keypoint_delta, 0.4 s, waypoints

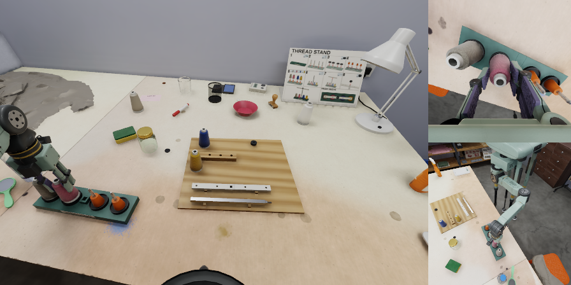R -480 496 347, 0 100 1, 97 0 24, 40. Base. Camera 1347, 0 67 74, 100 0 0

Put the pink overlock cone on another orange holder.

R500506500479499495522499506
